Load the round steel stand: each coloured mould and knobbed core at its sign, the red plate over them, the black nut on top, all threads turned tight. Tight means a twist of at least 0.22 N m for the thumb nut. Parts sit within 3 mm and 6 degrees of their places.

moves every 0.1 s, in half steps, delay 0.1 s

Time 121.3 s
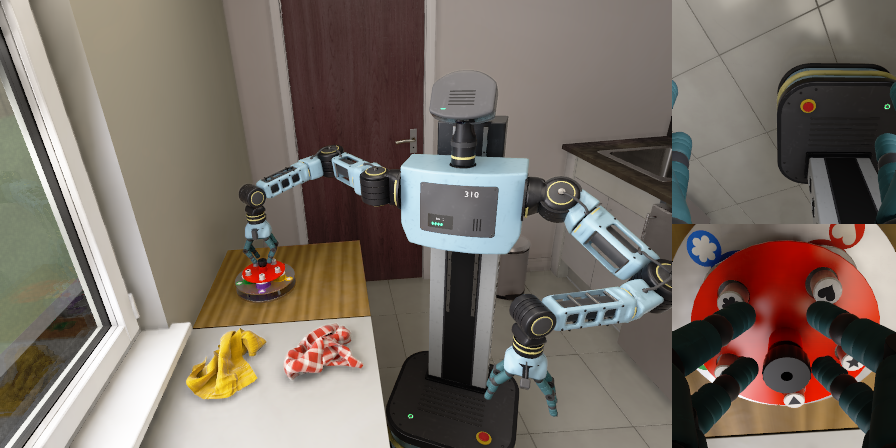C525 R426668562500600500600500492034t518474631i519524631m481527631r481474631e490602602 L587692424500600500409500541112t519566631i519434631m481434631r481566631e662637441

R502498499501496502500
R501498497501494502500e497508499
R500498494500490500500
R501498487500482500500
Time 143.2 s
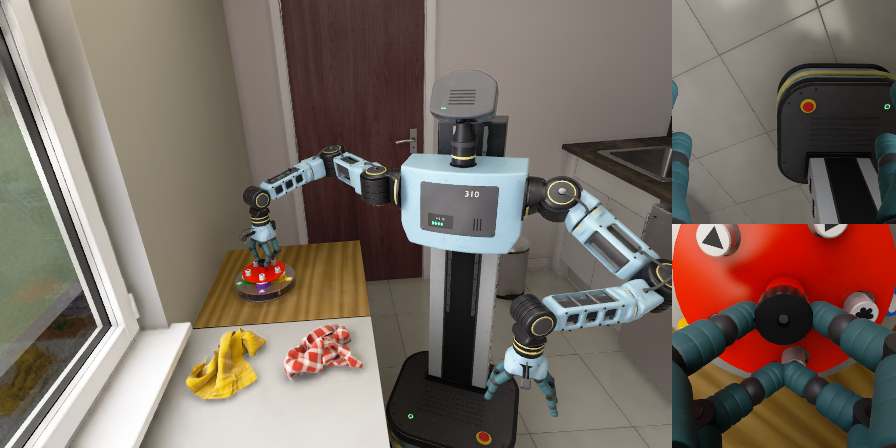C525 R429669560499600500435500576022t519481630i519519631m481505625r481495625e491602603 L588692424500600500409500541112t519566631i519434631m481434631r481566631e662637441

R511504489499594498500
R508502488499594498500
R508502488499596498500e495502498
R506502487499596498500e495504498
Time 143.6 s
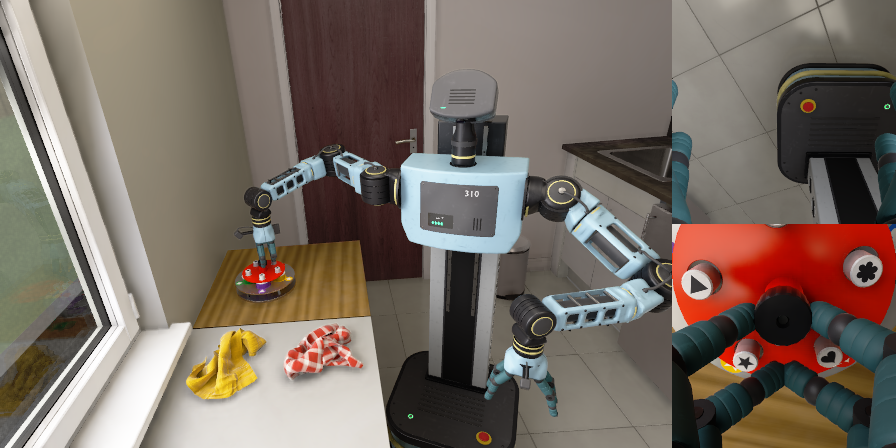C525 R430669558499600500478500597022t518480630i519519630m481505625r481495625e491601603 L587692424500600500409500541112t519566631i519434631m481434631r481566631e662637441

R504502488499596498500e492506497
R501502487499594498500
R499502487500590500500
R499502492500564500500
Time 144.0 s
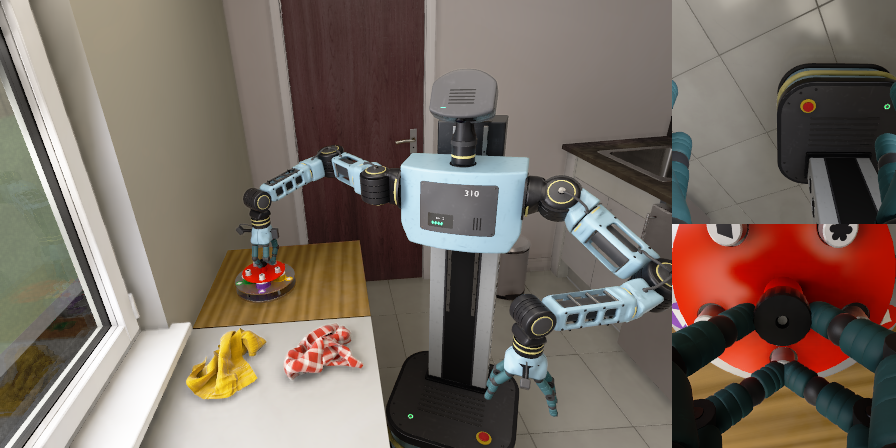C525 R430669555500600500538500593022t518480630i519519630m481505625r481495625e489602602 L587692424500600500409500541112t519566631i519434631m481434631r481566631e662637441

hold
hold
hold
hold
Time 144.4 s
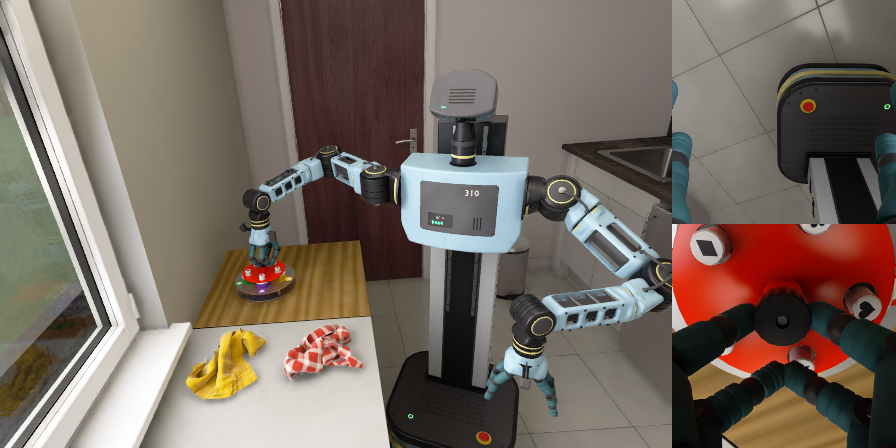C525 R430669554500600500551500586022t518480630i519519630m481505625r481495625e489601602 L587692424500600500409500541112t519566631i519434631m481434631r481566631e662637441

hold
R503498501500500500500
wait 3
R503502501t500518493i501472486m500484491r500515491
R503502503500496500500t500503499i500495498m500497498r500503498
R505502502500490500500t500498500i500502500m500502500r500498500
R506500504499478498500t500496500i500504500m500505500r500496500
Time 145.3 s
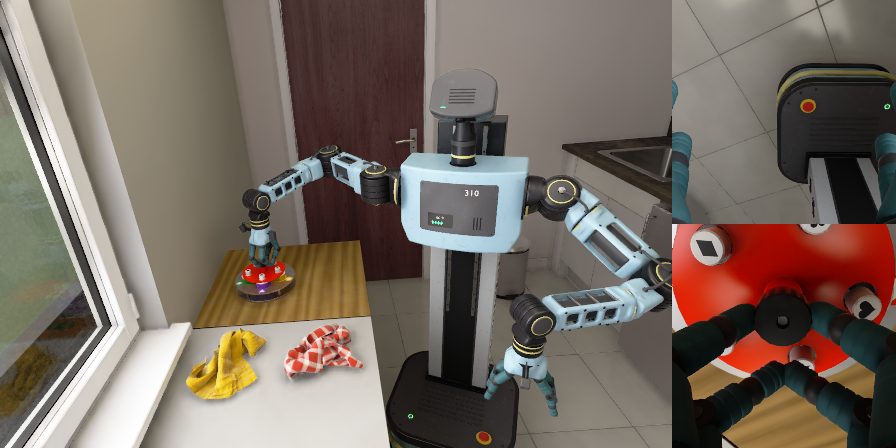C525 R430669554500600500550500586025t518479630i519520630m481506626r481494626e489601602 L587692424500600500409500541112t519566631i519434631m481434631r481566631e662637441

R507498508499456498500t500494500i500507500m500512502r500488502
R507494512498430501500t500493501i500508501m500515504r500485504
R507492517498398501500i500505500m500515504r500485504e516502509
R504494522498374501500t501499500i500502500m500511503r500488503e516504509
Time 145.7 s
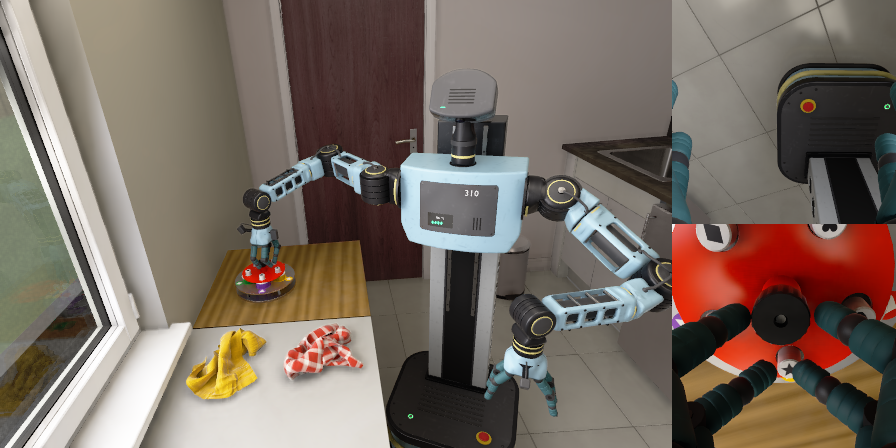C525 R430669556500600500524500597038t518472631i519527631m481518628r481483628e490601603 L587692424500600500409500541112t519566631i519434631m481434631r481566631e662637441

R499496524500360500500t501501500m500507502r500493502e511506506
R492498524500354500500r500496501e503500501
R489500521500352500500r500498501
R486500518501352502500e500500500
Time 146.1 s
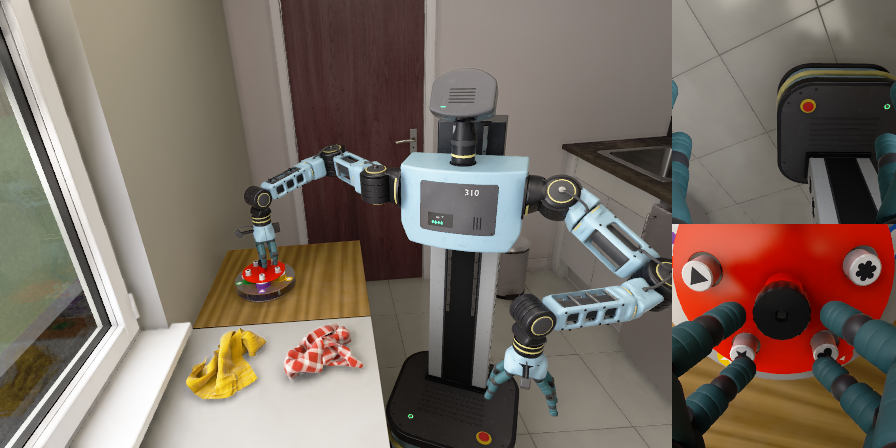C525 R430669559500600500448500585039t519472631i519528631m481526631r481474631e491601603 L587692424500600500409500541112t519566631i519434631m481434631r481566631e662636441

R482498515501352502500m500501500e495506498
R478498511501352502500r500499500
R476498505500350500500
R477500501500350500500
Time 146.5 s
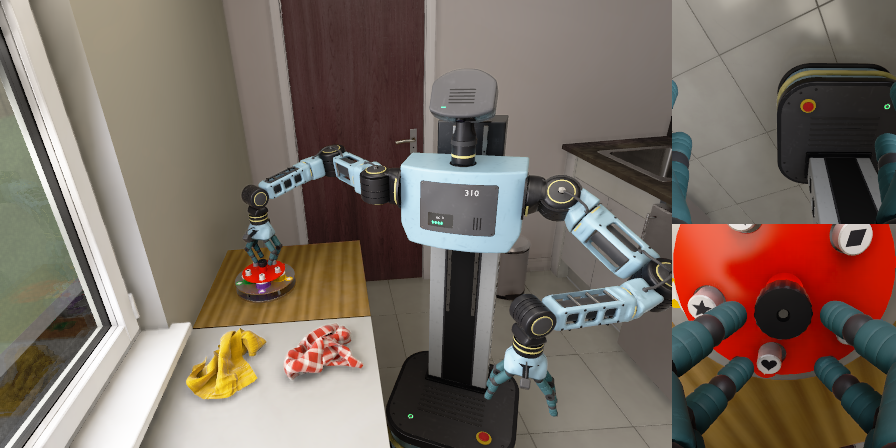C525 R427669562500600500401500517039t519472631i519528631m481527631r481473631e490602602 L587692424500600500409500541112t519566631i519434631m481434631r481566631e662637441

R479498495500350500500e481506490
R481498490501352502500e478508487
R483498485501352502500e478506487
R486498482501352502500e480504488
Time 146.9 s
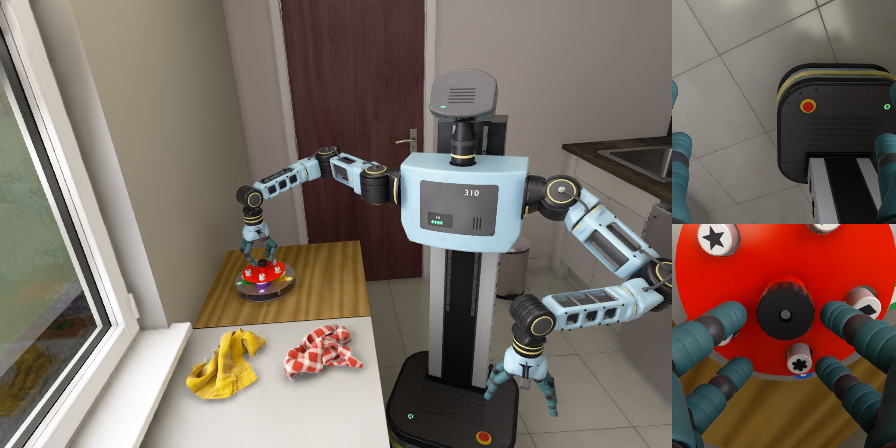C525 R423669561500600500423500436039t519472631i519528631m481527631r481472631e487602601 L587692424500600500409500541112t519566631i519434631m481434631r481566631e662637441

R491498478500350500500e483502489
R495498476500350500500e486500491
R501498476500352500500e486502491
R506498476500352500500e492504495
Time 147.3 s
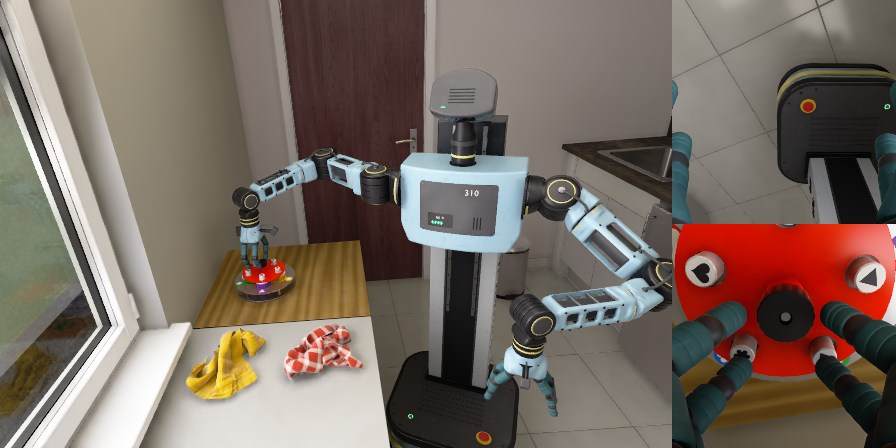C525 R421669557500600500499500400039t519472631i519528631m481527631r481472631e484602599 L587692424500600500409500541112t519566631i519434631m481434631r481566631e662637441

R513498478500352500500
R516498481500350500500
R520500486500352500500
R524498489498352501500e512500508
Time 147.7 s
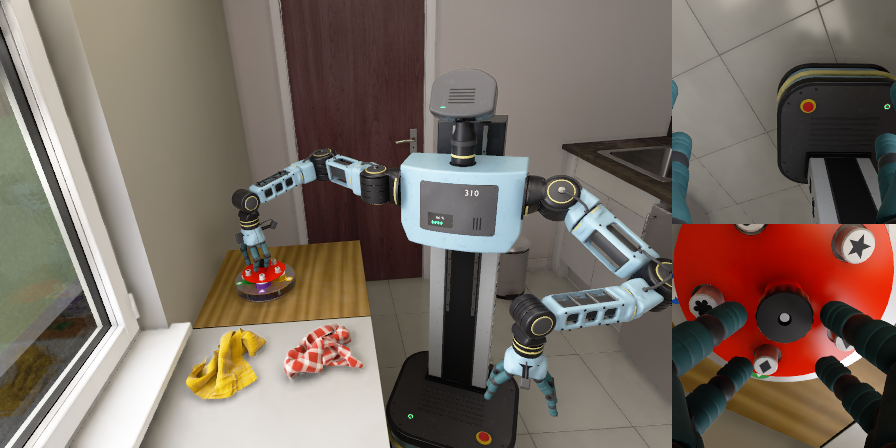C525 R423669553500600500575500434039t519472631i519528631m481527631r481472631e483602598 L587692424500600500409500541112t519566631i519434631m481434631r481566631e662637441

R526498494498352501500e514504509
R525498499498354501500e517500511
R523498504500368500500e514502509
R519498505500390500500
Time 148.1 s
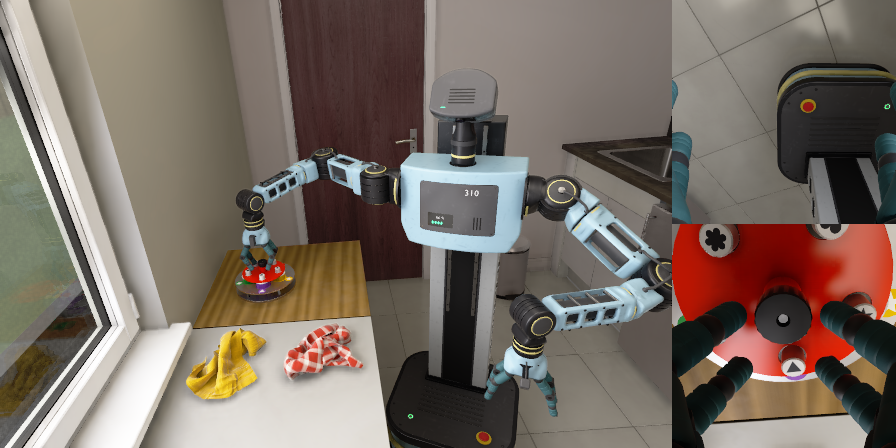C525 R426669552500600500599500512039t519472631i519528631m481527631r481472631e486602600 L587692424500600500409500541112t519566631i519434631m481434631r481566631e662637441

R515498505500428500500
hold
hold
hold
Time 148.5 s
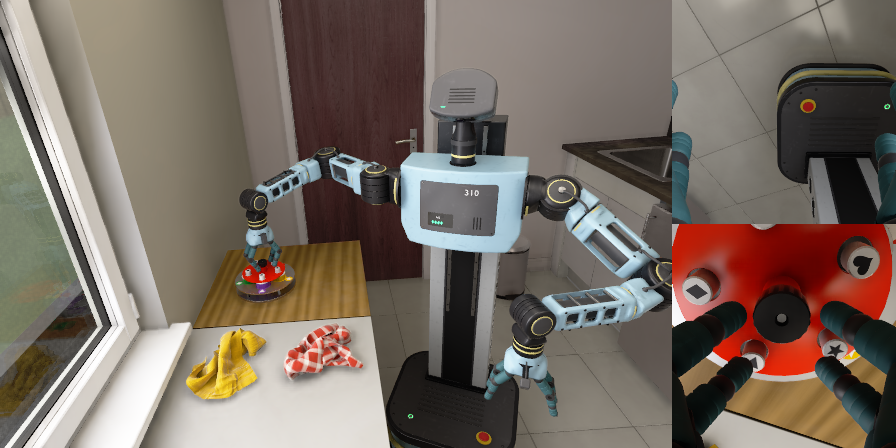C525 R428669553500600500587500550039t519472631i519528631m481527631r481472631e487602601 L587692424500600500409500541112t519566631i519434631m481434631r481566631e662636441

hold
hold
Rt500512500i500489500m500488500r500512500
R500500500500502500500
R500500500500504500500t500512500i500489500m500488500r500512500
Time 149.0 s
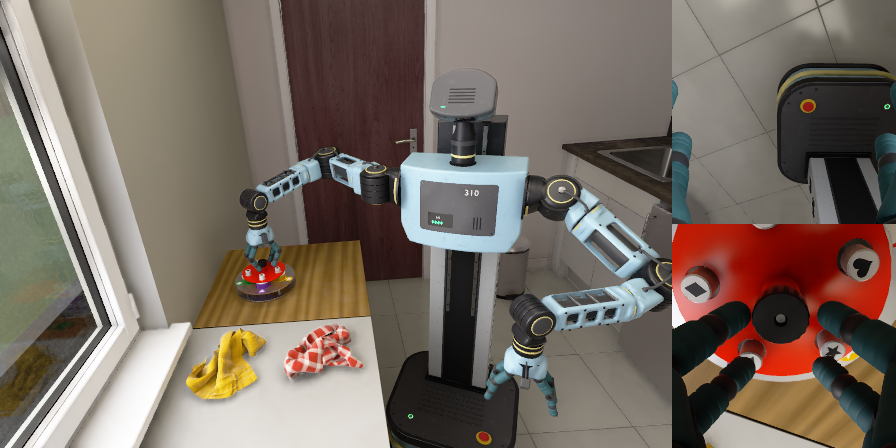C525 R428669553500600500586500550030t519477631i519523631m481523631r481477631e487602601 L587692424500600500409500541112t519566631i519434631m481434631r481566631e662637441

R500500500500510500500t500502499i500497500m500498500r500502500
R498500501500532500500t500512495i500482493m500486493r500515493
R495502498500556500500t500523489i500466482m500471483r500529483
R490504497500578500500t500531483i500457471m500463473r500537473
